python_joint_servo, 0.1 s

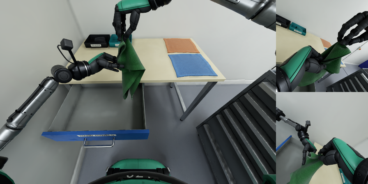R joints 106 31 -83 83 128 -54 -37, 522 60 1139, 2 34 -94, 11 93 34, 0, tips 15 38 125, 22 52 126, 3 51 126, -13 47 122, -28 49 109. L joints 22 46 -18 121 70 -37 61, 509 75 1029, 7 -94 -32, -100 -7 -2, 1, tips 15 -36 125, 22 -52 126, 4 -51 127, -12 -47 122, -28 -49 109. Torso joints 249. Base. Head 0 44. Camera 133 0 1296, 63 0 -78, 0 -100 0
right.servo_j([1.843, 0.533, -1.442, 1.445, 2.234, -0.949, -0.640])
right.gripper.move(0.000)
right.move_thumb(0.015, 0.038, 0.125)
right.move_index(0.022, 0.052, 0.126)
right.move_middle(0.003, 0.051, 0.126)
right.move_ring(-0.013, 0.047, 0.122)
right.move_little(-0.028, 0.049, 0.109)
left.servo_j([0.385, 0.798, -0.322, 2.105, 1.218, -0.652, 1.071])
left.gripper.move(0.001)
left.move_thumb(0.015, -0.036, 0.125)
left.move_index(0.022, -0.052, 0.126)
left.move_middle(0.004, -0.051, 0.127)
left.move_ring(-0.012, -0.047, 0.122)
left.move_little(-0.028, -0.049, 0.109)
torso.move(0.249)
base.move(0.000, 0.000, 0.000)
head.move(0.002, 0.768)

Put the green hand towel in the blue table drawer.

right.servo_j([1.862, 0.558, -1.470, 1.493, 2.199, -0.887, -0.533])
right.move_thumb(0.021, 0.080, 0.101)
right.move_index(0.018, 0.026, 0.113)
right.move_middle(0.005, 0.040, 0.119)
right.move_ring(-0.012, 0.047, 0.121)
left.servo_j([0.376, 0.825, -0.303, 2.125, 1.208, -0.667, 1.088])
left.gripper.move(0.000)
left.move_thumb(0.021, -0.081, 0.100)
left.move_index(0.018, -0.028, 0.114)
left.move_middle(0.005, -0.035, 0.118)
left.move_ring(-0.012, -0.048, 0.122)
head.move(0.000, 0.768)
